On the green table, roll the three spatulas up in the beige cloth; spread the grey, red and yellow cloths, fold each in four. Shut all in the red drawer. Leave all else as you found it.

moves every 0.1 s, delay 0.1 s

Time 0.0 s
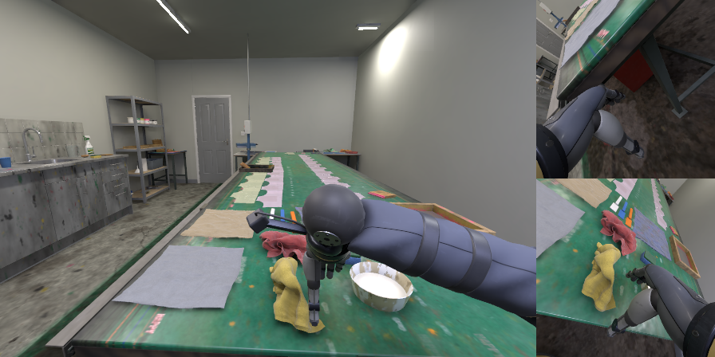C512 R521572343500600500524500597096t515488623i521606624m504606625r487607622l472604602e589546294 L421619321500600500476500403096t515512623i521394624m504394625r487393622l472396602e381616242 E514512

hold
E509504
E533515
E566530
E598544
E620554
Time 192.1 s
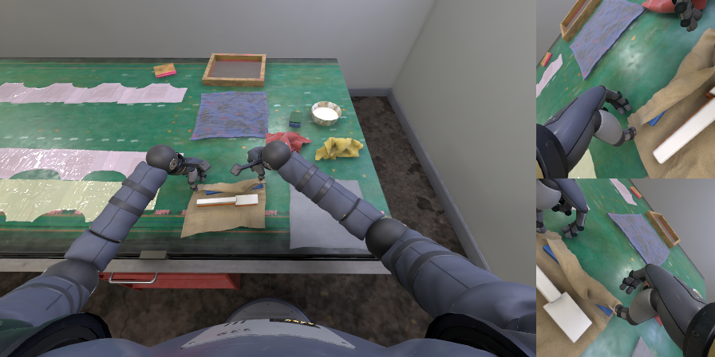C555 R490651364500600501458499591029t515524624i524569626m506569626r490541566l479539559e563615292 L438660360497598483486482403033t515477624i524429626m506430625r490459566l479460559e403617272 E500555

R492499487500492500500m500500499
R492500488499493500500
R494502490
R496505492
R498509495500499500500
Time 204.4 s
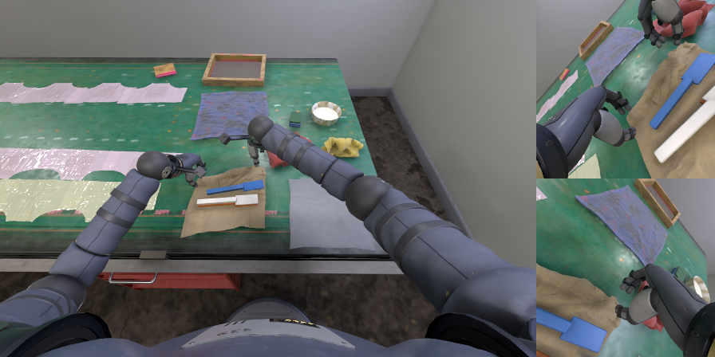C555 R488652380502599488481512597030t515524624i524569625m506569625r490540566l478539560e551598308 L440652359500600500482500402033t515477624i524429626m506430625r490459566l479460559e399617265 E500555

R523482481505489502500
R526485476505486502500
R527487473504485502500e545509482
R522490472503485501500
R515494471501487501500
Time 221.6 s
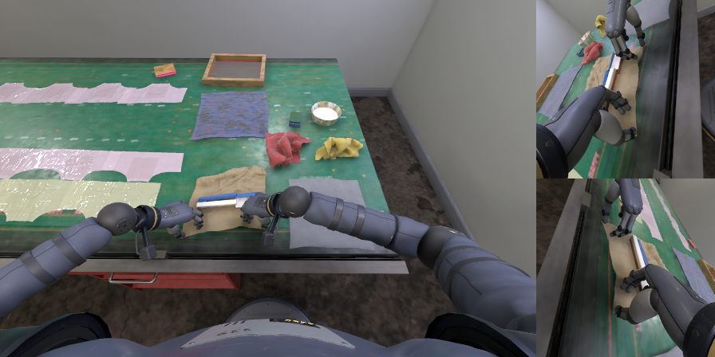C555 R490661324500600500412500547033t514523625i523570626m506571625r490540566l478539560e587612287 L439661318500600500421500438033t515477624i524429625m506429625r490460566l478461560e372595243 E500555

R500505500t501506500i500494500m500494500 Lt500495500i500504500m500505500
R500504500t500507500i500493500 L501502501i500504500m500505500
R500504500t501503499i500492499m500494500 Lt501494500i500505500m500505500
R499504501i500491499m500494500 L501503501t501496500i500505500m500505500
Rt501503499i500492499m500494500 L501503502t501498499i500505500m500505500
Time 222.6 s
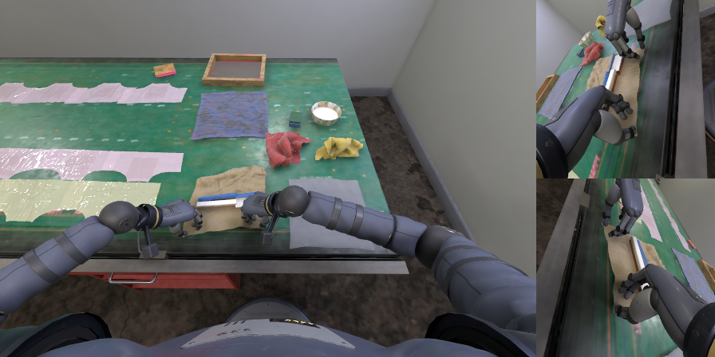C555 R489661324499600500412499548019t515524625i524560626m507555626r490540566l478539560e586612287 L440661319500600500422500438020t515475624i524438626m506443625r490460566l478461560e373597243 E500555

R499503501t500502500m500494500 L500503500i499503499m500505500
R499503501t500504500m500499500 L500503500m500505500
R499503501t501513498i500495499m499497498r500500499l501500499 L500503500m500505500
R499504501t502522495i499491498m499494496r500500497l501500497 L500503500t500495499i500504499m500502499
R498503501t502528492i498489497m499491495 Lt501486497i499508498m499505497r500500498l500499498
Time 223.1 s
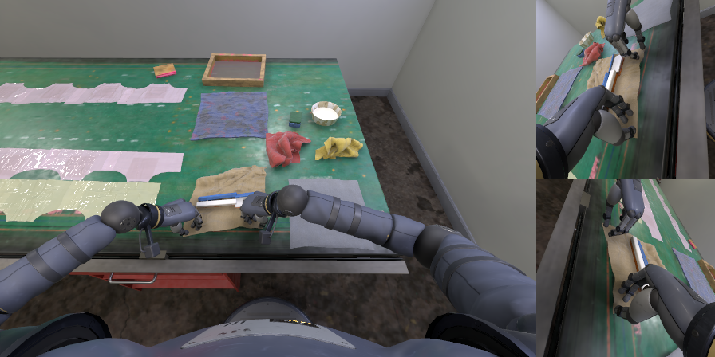C555 R488661325500600500412500547015t515523625i523558625m506549625r490540566l479539559e585612287 L441661319500600500421501438014t515475624i524442626m506450626r490460566l478461560e374597244 E500555

Rm499493496r500500497l501500497 Lt502479494i498511496m499508494r500500497l501500497
Ri499494498m499494498r500500497l501500498 L498503500t502481494i498512496m499508495l501499497
Rt501516494l500500498 L499503500r500500497l501499497
R500502500i499493498m499494498r500500497l500500498 Lm500505498r500500497
Rt501516494i499492497m499494497l500500498 Lt501490497i498506498m500505498r500500497l500500498
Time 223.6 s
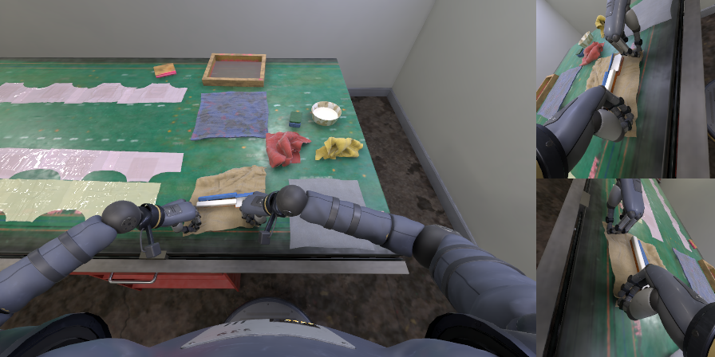C555 R488661325500600500412500547000t516537623i523552624m506543623r490540561l479539555e585612287 L441662319500600500422500438000t516459621i523451623m505456622r490460563l479460556e374598244 E500555

Rt501517494r500501497l500501498 Lm500506498r500500497l500500498
Rl500501498 Lt501489497i498507498l500500498
Rt501517494i498492497r500501498 Lt501489496m501505498r500499497l500499498
Rr500501498l500501499 Ll500499498
Rt501516494l500501499 Lt501488495i499508497m501505497
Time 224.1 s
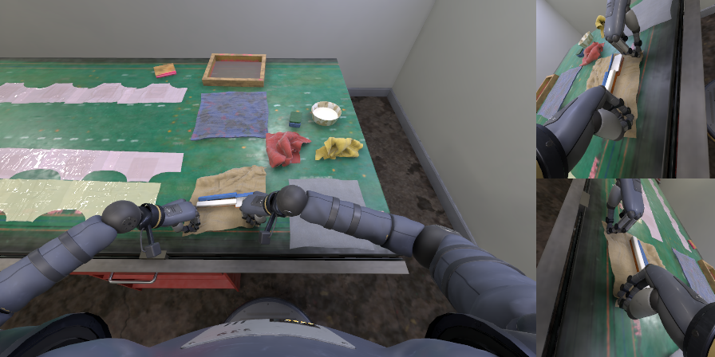C555 R488662325500600500412500547000t516539623i523551624m505539621r490541558l478540552e585612287 L441662319500600500422500438000t516459622i522452624m504458622r490459559l479459553e374598244 E500555

R500501500r500501499 L499501500r500499499l500499499
R500500501r500502499 L499500500t501487495i498508497
R501497501t501517494i498491497 L499497500r499499499
R501494502 L499494501r499499499
R501494502 L500494502
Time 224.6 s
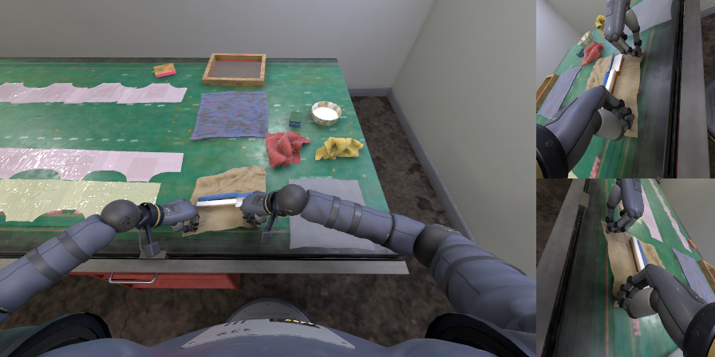C555 R489660325500600500412500547000t516540623i524552625m505539621r490543556l478541551e586612288 L441660319500600500421500438000t516459622i523452625m505458623r490458556l478458551e374597244 E500555

Rt501516493 Lt501487495
Rt501516493i497489495 L500499500
L500500500m500501497
R500499500 L500499500t501491496i498505497m501498498r500500501
Ri496489496 L500498499501500499500t500504500i501492501m500488502r500501504l501502503
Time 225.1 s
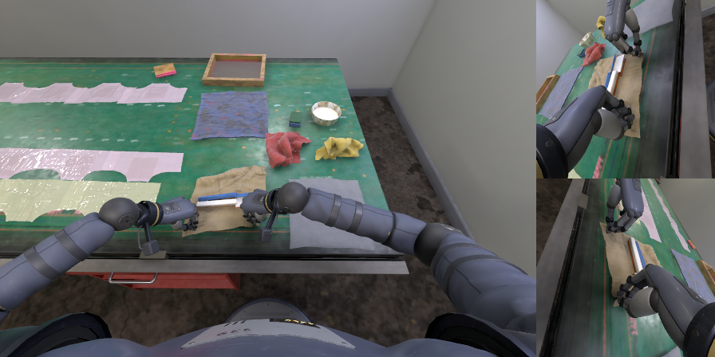C555 R489659325500600500412500547000t517541623i525552625m505540622r490543556l478541551e586612288 L441660320500600500421500438000t516458622i524452625m504457622r490457556l478458551e373597244 E500555

R500498500 L499497499t499518502i502480501m500476504r501503505l501502506
R500497500 L499497498501500499500t498521503i501479501m501475503r500501505l501502507
R501497501 L499496498502500498500i500484500m501482501
R501497501 L499497498502499498500t500507501i499493500r500500502l500501503
R501497501i498488495 L499499498501499498500r500500502
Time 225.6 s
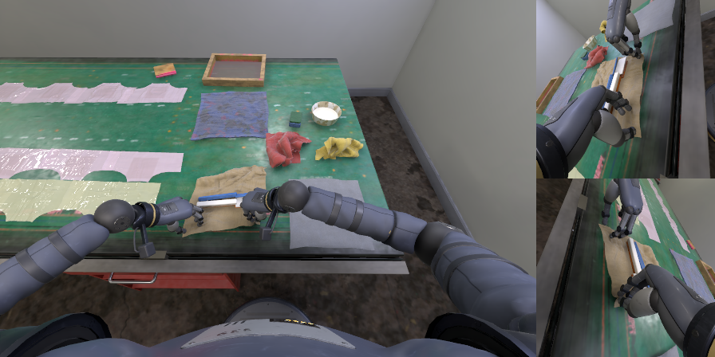C555 R489658326500600500412500547000t516541623i523553626m505540622r490543556l478541551e586611288 L440658319503600503422504438034t514478624i525429626m506429625r490459563l479461558e372595243 E500555

R500497501 L499500499501499498500r500500502
R500497501 L499501499r500500502
R501497500 L499502498501499499500r500500502
R502497500 L499502499502499498500
R501497501 L500502499
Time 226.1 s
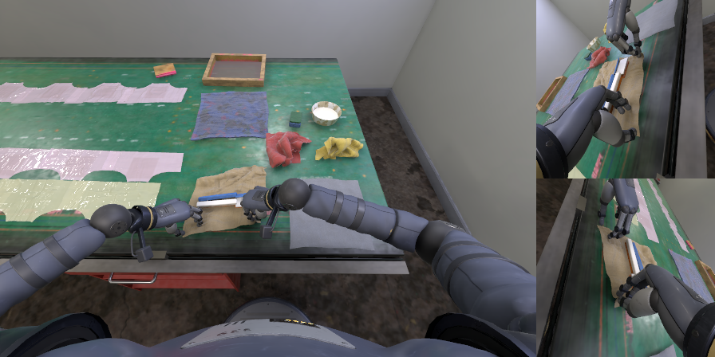C555 R489656326500600500412500547000t517542622i525552626m505540622r490543556l478541551e586611289 L440658318506600505423507436037t515479624i524428626m506427625r490460566l479461560e371593241 E500555

hold
hold
L500501500
L501504501
L501506501
L501504501
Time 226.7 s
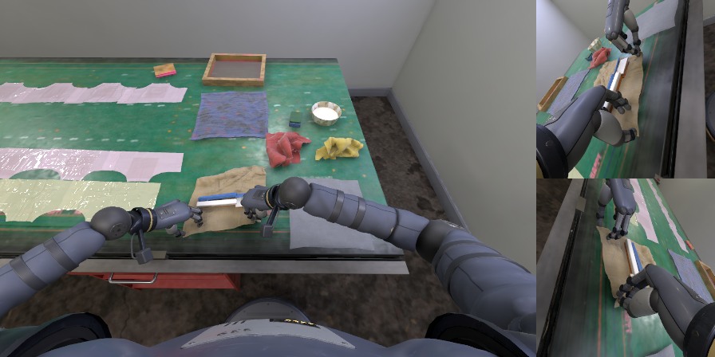C555 R489656326500600500412500547000t517542622i525552626m505540622r490543556l478541551e587610289 L440659318507600505423509436037t515479624i524428626m506427625r490459566l479461560e371593240 E500555

hold
hold
hold
L500501500
L500502500
hold
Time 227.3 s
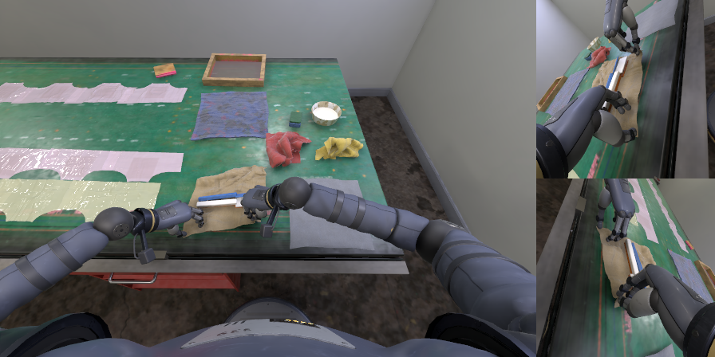C555 R489656326500600500412500547000t517542622i525552626m505540622r490543556l478541551e586610289 L440661319507600506423509436037t515479624i524428626m506427625r490459566l479461560e372594241 E500555

L500502500
hold
L500503500
hold
Lt500499500
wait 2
L500502500t500495500i500507500m500505500
L501502500
L501502501i500507499m500505500
Lt500499500i500507500m500505500
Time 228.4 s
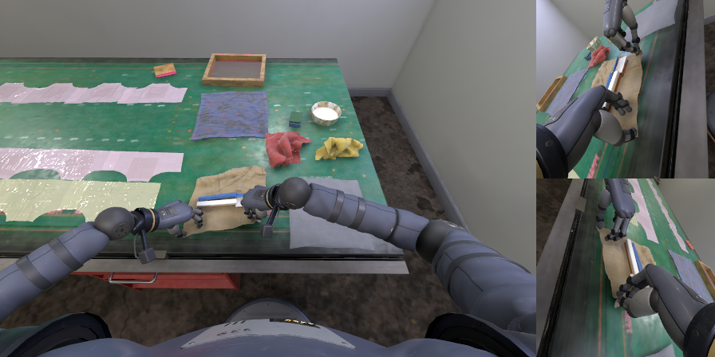C555 R489656326500600500412500547000t517542622i525552626m505540622r490543556l478541551e587610289 L440661319506600505423508436031t515479625i524434626m506432625r490459566l479461560e372595241 E500555

L502502501i500506500m500505500
L502502502i500505500m500505500
L502502502i500507500m500505500
Li500506500m500505500
L502503501i500507500m500505500
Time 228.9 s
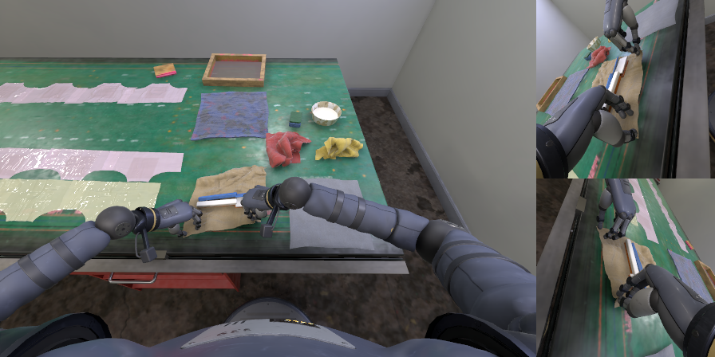C555 R489656326500600500412500547000t517542622i525552626m505540622r490543556l478541551e586610289 L441661319506600505423508436025t515481625i524443626m506439625r490459566l479461560e372595241 E500555

Li499507499m500505500
L502502502i499507499m500505500
Lm500505500
L502502502i500503499m500505500
Lm500505500
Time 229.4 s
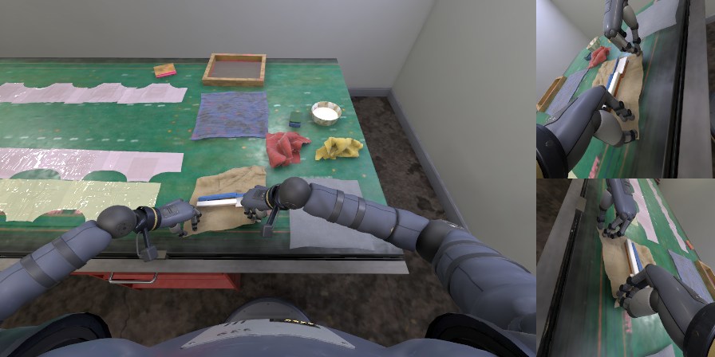C555 R489656326500600500412500547000t517542622i525552626m505540622r490543556l478541551e587610289 L441661320506600505423508436017t515482625i523454624m506447626r490459566l479461560e373596241 E500555

L502502501m500505499
Lt500489499i501500500m500501499
Lt501481497i499503499m500503498r500500498l500499498
Lt501489499i499500500m500501500r500501500l501500500
Lt501486497i499502499m500506498r500500498l500500499
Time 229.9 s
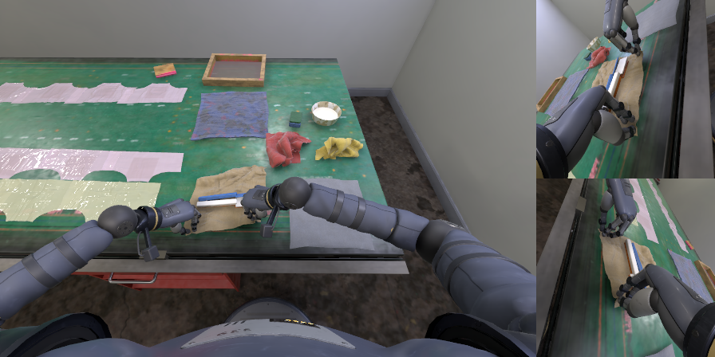C555 R489656326500600500412500547000t517542622i525552626m505540622r490543556l478541551e587610289 L442661320506600505423508436001t515471624i523457623m506452624r490459565l478461559e373596241 E500555

L500501500t502483495i498506497m499509496r500500497l501500497
L500502500t502481494i497507497m499509496l501500497
Lt502482494m499506497r500500497l501499497
Lr500500497l500500498
Li499510495l500500498
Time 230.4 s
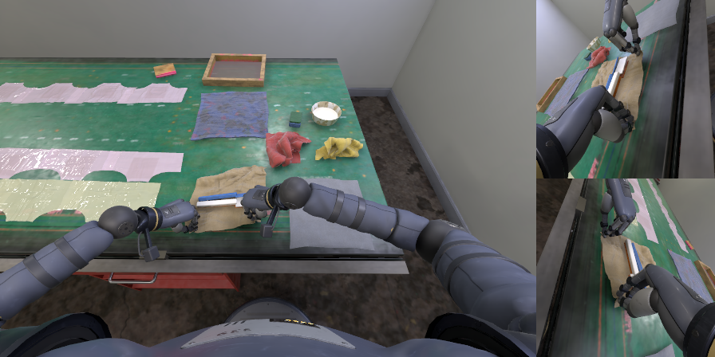C555 R489656326500600500412500547000t517542622i525552626m505540622r490543556l478541551e587610289 L442661320507600505423509436000t514464623i520453624m505459622r490460561l479460555e373597242 E500555

Lr500499497l500500498
L500500500l500499498
L500498500r500499497l500499498
R500499500 L500495501i497506498
R500499501 L500493502r500499498l500499499
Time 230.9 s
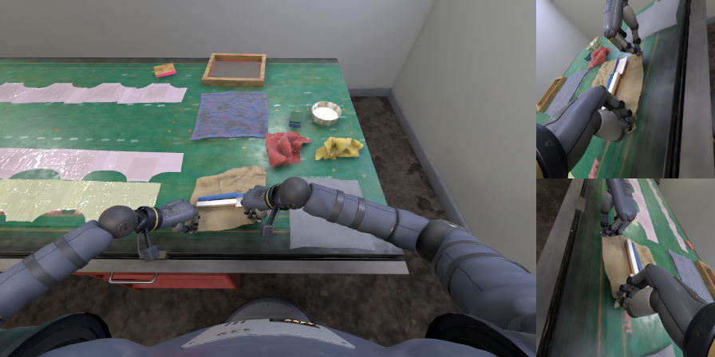C555 R489656326500600500412500547000t517542622i525552626m505540622r490543556l478541551e587610289 L442661320507600505423508436000t516463622i523457623m506459622r490459557l479460552e373597241 E500555

R500498502 L499492502l500499499
R500498502 L499492503t502485495r499499499l500499499
R500498503 L500493504r499499499
R501498502499500500500 L500495503
L500498501i498504497m500501497r500499500
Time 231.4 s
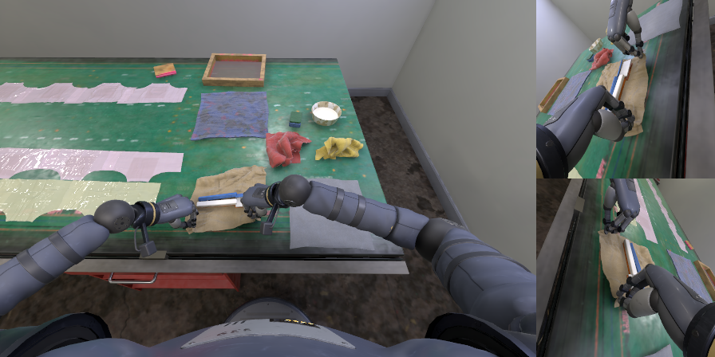C555 R489655328500600500412500547000t517542622i525552626m505540622r490543556l478541551e586610290 L441657322507600505423509436000t516462623i523455624m506459622r490458556l478458551e372595243 E500555

hold
Lm499501498
R500500500 L500500500500501500500t501493497i499500499m499497500r500500501l500500501
L501500499500503500500t499509500i501486502m500484503r500503503
L501500499500504500500t499524503i502475503m501473504r500503506l501502504
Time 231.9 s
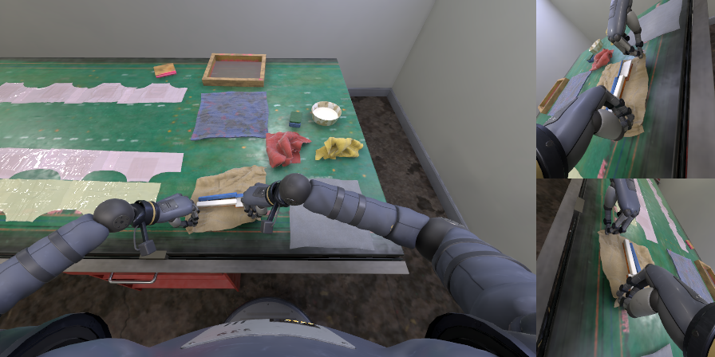C555 R490655328500600499412500547000t517542622i525552626m505540622r490543556l478541551e586610290 L441657322507600506422509437000t516460622i523451624m506454622r490457556l478458551e372595243 E500555

L501500498500505500500t499527503i502475502m500472503r500501506l501502507
L502500498499506501500t500518501i499483500m500480501r500500504l501502506
L502500498499507501500i499489499m500489500r500500502
L502501499500507500500t500501500i499495499m500496500r500500502l500500502
L501501498500506500500r500500502
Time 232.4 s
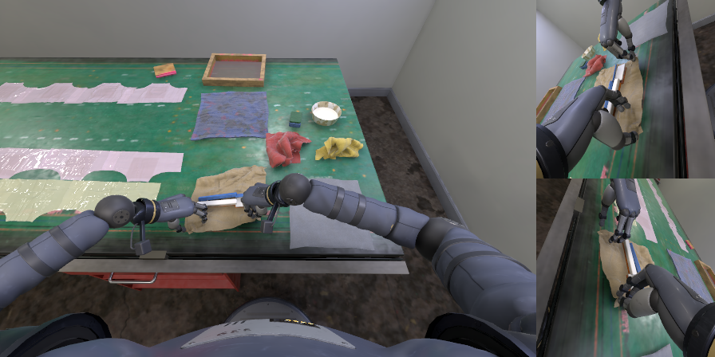C555 R489655328500600499412500547000t517542622i525552626m505540622r490543556l478541551e586609290 L442657321506600504416507446050t515486624i524422626m506421626r490460563l479461558e372594245 E500555

L502500498499506501500r500500502
L502500498500506501500
L502500498500506500500r500500501
L502501498499507500500
L502501499500507501500
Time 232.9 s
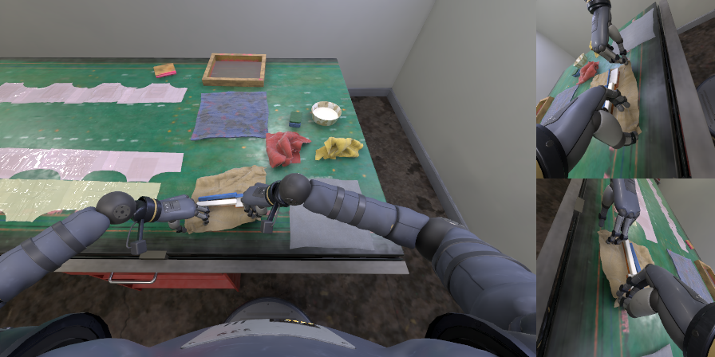C555 R489655328500600499412500547000t517542622i525552626m505540622r490543556l478541551e586610290 L443657320506600503410506457050t515486625i524421625m506421626r490460566l478461559e372594247 E500555

L502500499500506501500
L502500498500505500500
L501500498500504500500
hold
L501500500500501500500
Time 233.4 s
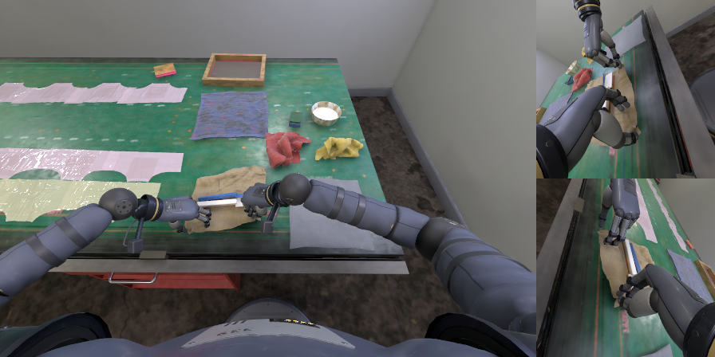C555 R489655328500600499412500547000t517542622i525552626m505540622r490543556l478541551e586610290 L444657319505600502406506466050t515486625i524421625m506421626r490460566l478461559e373595249 E500555

hold
L500500500
hold
L500502500499502501500
L502505501499505501500
L503507502500506501500
